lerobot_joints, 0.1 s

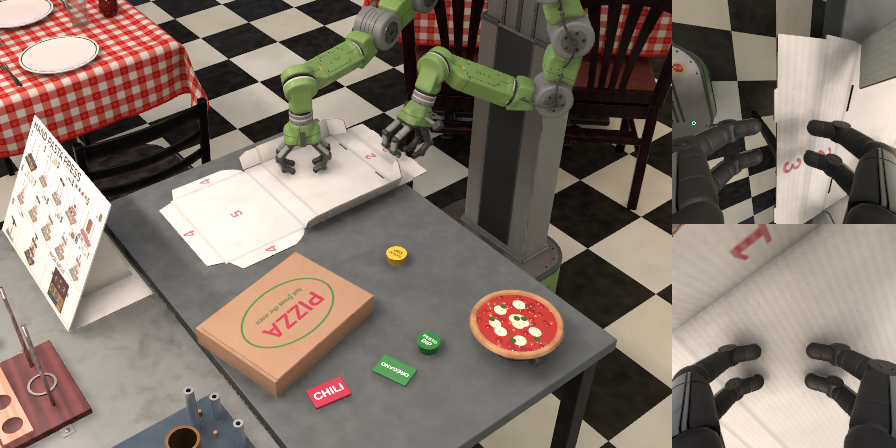R joints -14 26 38 28 144 112 9, 609 -60 1, 1 1 -100, -86 51 -1, 43, tips 18 -30 131, 18 30 130, -18 30 131, -18 -30 131. L joints -39 -27 22 117 21 -112 -109, 374 45 2, 43 -1 -90, 90 -1 43, 44, tips 18 30 131, 18 -30 131, -18 -30 131, -18 30 131. Torso joints 681. Base. Camera 1530 1422 1241, -44 -64 -63, -81 58 -3
{"right_j1.pos": -14.4, "right_j2.pos": 25.6, "right_j3.pos": 38.4, "right_j4.pos": 28.4, "right_j5.pos": 143.7, "right_j6.pos": 111.9, "right_j7.pos": 8.7, "right_grip.pos": 34, "right_thumb_x.pos": 18.5, "right_thumb_y.pos": -29.7, "right_thumb_z.pos": 131.1, "right_index_x.pos": 18.4, "right_index_y.pos": 29.8, "right_index_z.pos": 130.3, "right_middle_x.pos": -18.4, "right_middle_y.pos": 29.7, "right_middle_z.pos": 130.6, "right_ring_x.pos": -18.4, "right_ring_y.pos": -30.1, "right_ring_z.pos": 130.9, "left_j1.pos": -38.7, "left_j2.pos": -27.3, "left_j3.pos": 22.4, "left_j4.pos": 116.9, "left_j5.pos": 21.1, "left_j6.pos": -111.5, "left_j7.pos": -109.1, "left_grip.pos": 35, "left_thumb_x.pos": 18.4, "left_thumb_y.pos": 30.1, "left_thumb_z.pos": 131.0, "left_index_x.pos": 18.4, "left_index_y.pos": -30.3, "left_index_z.pos": 130.5, "left_middle_x.pos": -18.4, "left_middle_y.pos": -30.5, "left_middle_z.pos": 131.0, "left_ring_x.pos": -18.4, "left_ring_y.pos": 29.5, "left_ring_z.pos": 130.6, "t1.pos": 681.2, "forward.pos": 0.0, "left.pos": 0.0, "turn_left.pos": 0.0}

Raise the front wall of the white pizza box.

{"right_j1.pos": -14.5, "right_j2.pos": 26.0, "right_j3.pos": 36.1, "right_j4.pos": 28.0, "right_j5.pos": 144.6, "right_j6.pos": 109.8, "right_j7.pos": 10.0, "right_grip.pos": 36, "right_thumb_x.pos": 18.4, "right_thumb_y.pos": -29.9, "right_thumb_z.pos": 132.3, "right_index_x.pos": 18.4, "right_index_y.pos": 30.5, "right_index_z.pos": 133.5, "right_middle_x.pos": -18.4, "right_middle_y.pos": 30.1, "right_middle_z.pos": 133.0, "right_ring_x.pos": -18.4, "right_ring_y.pos": -29.4, "right_ring_z.pos": 132.1, "left_j1.pos": -34.5, "left_j2.pos": -23.1, "left_j3.pos": 21.3, "left_j4.pos": 112.6, "left_j5.pos": 20.7, "left_j6.pos": -108.2, "left_j7.pos": -114.5, "left_grip.pos": 35, "left_thumb_x.pos": 18.4, "left_thumb_y.pos": 30.2, "left_thumb_z.pos": 131.0, "left_index_x.pos": 18.4, "left_index_y.pos": -30.4, "left_index_z.pos": 131.0, "left_middle_x.pos": -18.4, "left_middle_y.pos": -30.6, "left_middle_z.pos": 130.2, "left_ring_x.pos": -18.4, "left_ring_y.pos": 29.6, "left_ring_z.pos": 130.3, "t1.pos": 680.1, "forward.pos": -0.1, "left.pos": 0.0, "turn_left.pos": 0.0}
